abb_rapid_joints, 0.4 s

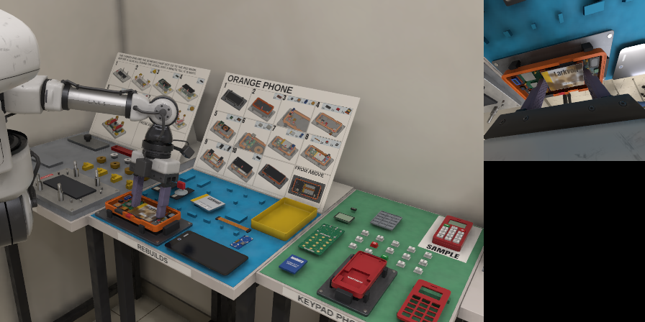R joints -68 104 92 117 -113 -92 -46, 611 72 39, -26 0 -97, -1 -100 1, 71. Torso joints 553. Base. Camera -25 -634 550, 75 53 -39, 59 -81 3
MoveAbsJ [-68.4,104.4,92.2,116.8,-113.2,-91.8,-46.2], vmax, fine, tool0;
g_MoveTo 70.7;
Set_torso [552.8];
Set_base [0.0,0.0,0.0];

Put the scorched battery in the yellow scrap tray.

MoveAbsJ [-68.6,104.9,90.9,116.5,-114.3,-92.7,-46.1], vmax, fine, tool0;
g_MoveTo 59.6;
